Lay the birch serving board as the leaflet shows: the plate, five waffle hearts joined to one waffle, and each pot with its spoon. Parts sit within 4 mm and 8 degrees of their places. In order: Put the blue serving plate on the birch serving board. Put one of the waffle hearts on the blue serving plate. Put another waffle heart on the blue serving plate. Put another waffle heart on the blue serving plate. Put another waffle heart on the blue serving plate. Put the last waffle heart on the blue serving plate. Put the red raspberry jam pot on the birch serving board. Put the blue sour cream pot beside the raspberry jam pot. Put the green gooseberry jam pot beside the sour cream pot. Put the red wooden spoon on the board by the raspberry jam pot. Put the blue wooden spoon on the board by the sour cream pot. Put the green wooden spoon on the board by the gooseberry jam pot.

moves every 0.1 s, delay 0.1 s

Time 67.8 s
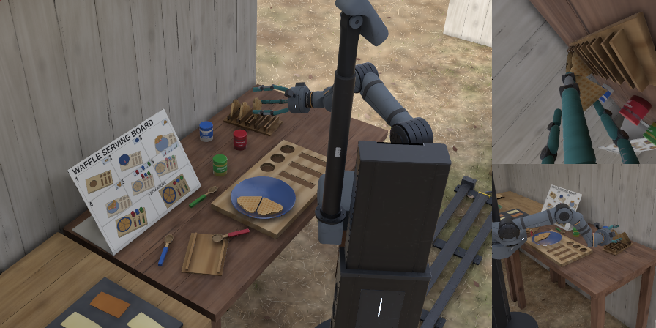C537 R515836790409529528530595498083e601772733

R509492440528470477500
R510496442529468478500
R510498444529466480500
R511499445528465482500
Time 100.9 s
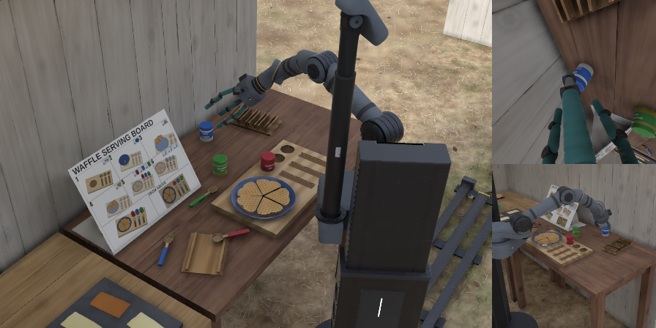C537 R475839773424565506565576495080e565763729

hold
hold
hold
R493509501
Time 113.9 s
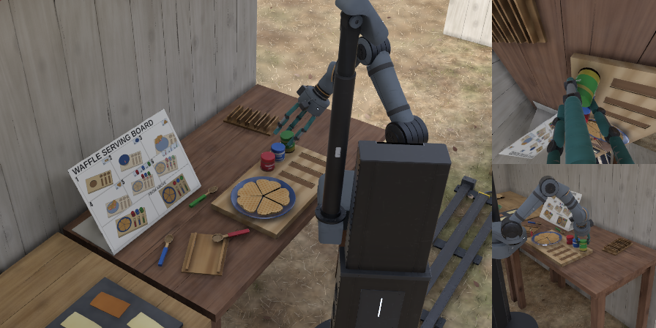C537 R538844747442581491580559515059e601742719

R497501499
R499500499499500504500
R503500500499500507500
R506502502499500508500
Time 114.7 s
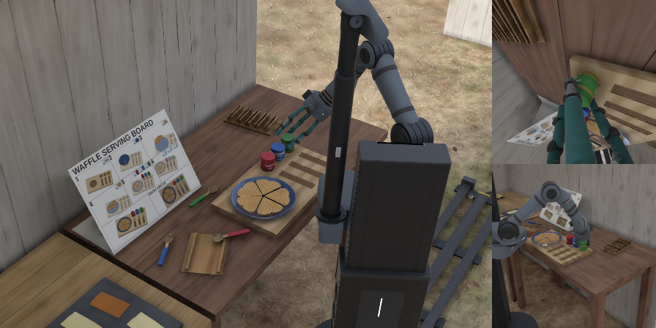C537 R539847748432573489572568514059e605747722

R501501500500501500513
hold
hold
hold
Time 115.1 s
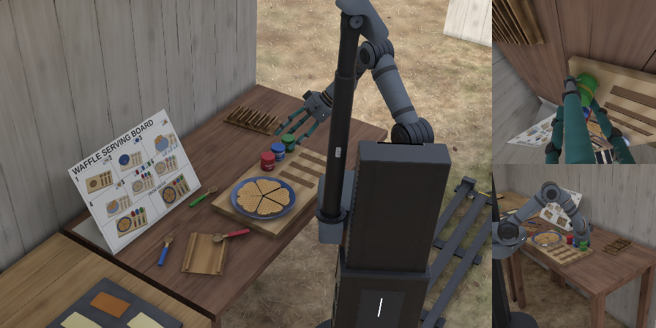C537 R539847748432573490572568513072e605747722

hold
hold
R509490501
R517479502
R521469503
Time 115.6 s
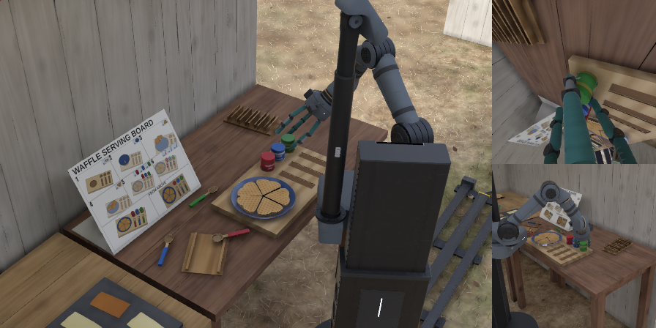C537 R543843748432573490572568513072e608744720

R518465503500499500476
R510467502
R503474501
R500485500499500500500
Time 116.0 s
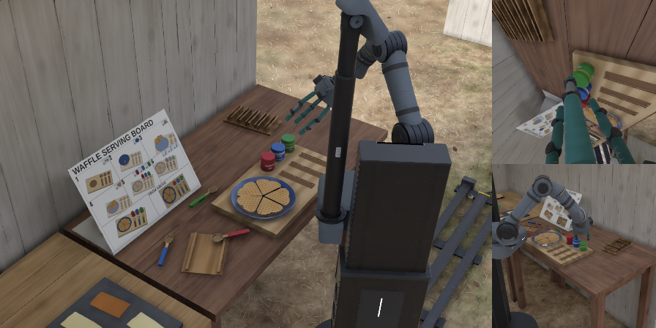C537 R548829749433573490572568514057e614737715

hold
hold
hold
hold
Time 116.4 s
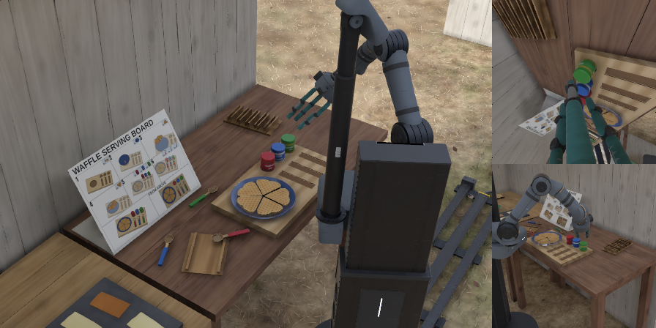C537 R548828749432573489572568513048e614736715

hold
B496502502
B489507504
R499499499 B480512507
B472517510
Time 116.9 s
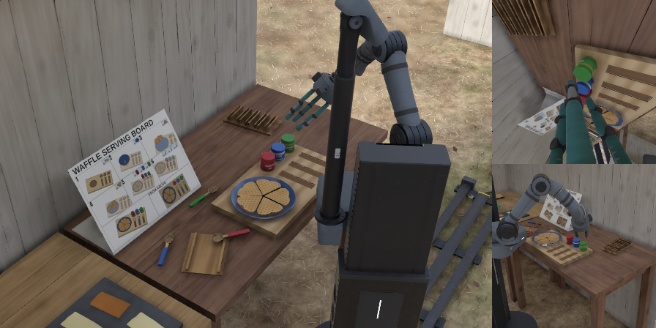C537 R544828745432573488571569514048e610737711

B466522513
B460525515
B454529517
B450534519
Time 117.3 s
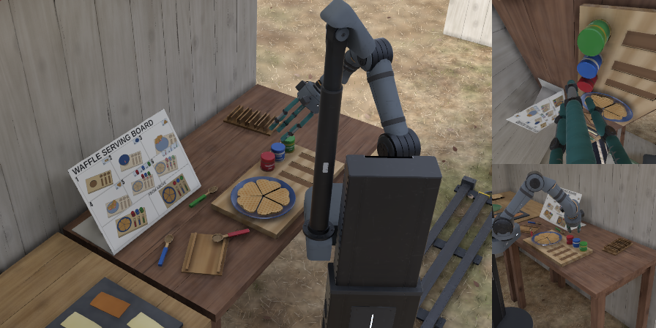C537 R527828725433573485571569517048e594737695

B447537520
B444539521
B444540522
B444542522
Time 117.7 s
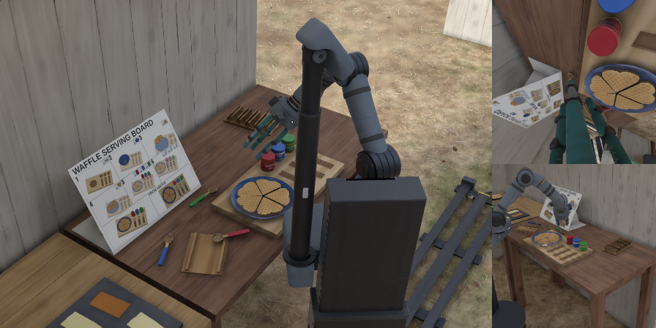C537 R503828697434573481570568521048e572737671

B446543521
B448542521
B451540520
B455538519
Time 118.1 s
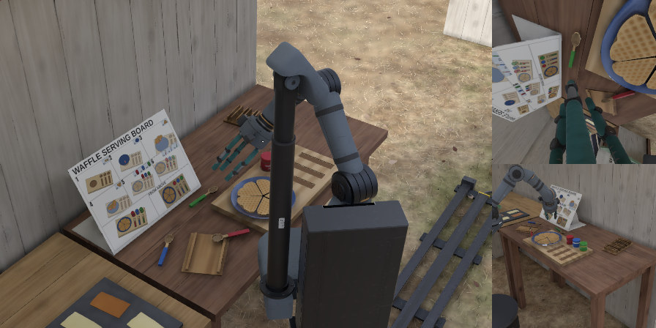C537 R479828668436573477568568526048e550736647

B460535517
B466532515
B472527512
B478520509
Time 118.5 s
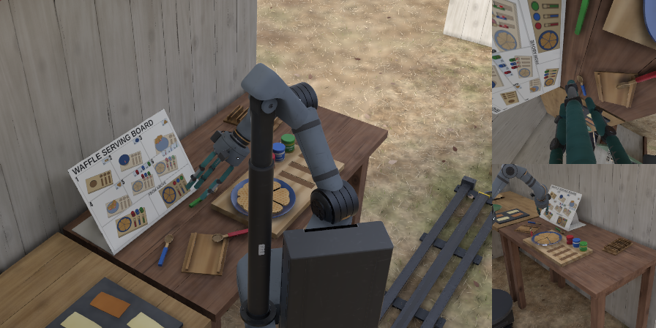C537 R461828648437573474567568529048e534736629

B485514506
B492508504
hold
hold
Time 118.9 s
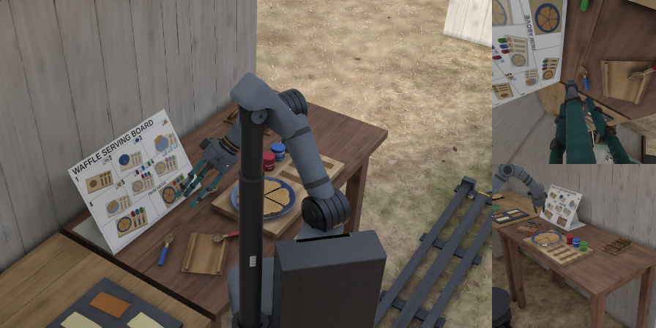C537 R457828642437573474567568530048e529736624

hold
hold
hold
hold
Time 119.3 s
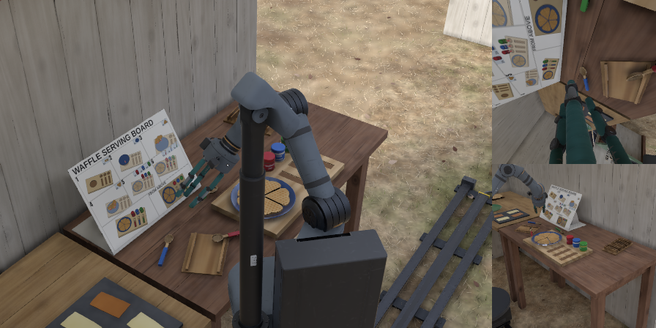C537 R457828642437573474567568530048e530736624

hold
R513507497502500502500
R528515494504500504500
R543521491506500506500
